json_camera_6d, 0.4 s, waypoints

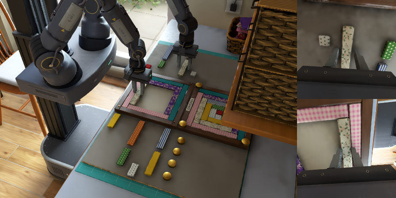R -43 -36 1362, 1 71 70, -93 -25 27, 24. L 174 -163 1504, 1 71 70, -93 -26 27, 40. Camera 1716, -1 -71 -70
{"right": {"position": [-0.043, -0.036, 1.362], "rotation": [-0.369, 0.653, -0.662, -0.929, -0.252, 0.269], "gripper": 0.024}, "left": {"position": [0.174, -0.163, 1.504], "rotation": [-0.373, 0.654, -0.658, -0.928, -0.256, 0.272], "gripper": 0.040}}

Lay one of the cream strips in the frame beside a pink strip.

{"right": {"position": [-0.044, -0.037, 1.361], "rotation": [-0.369, 0.657, -0.658, -0.929, -0.253, 0.268], "gripper": 0.040}, "left": {"position": [0.174, -0.163, 1.505], "rotation": [-0.373, 0.654, -0.658, -0.928, -0.256, 0.272], "gripper": 0.000}}
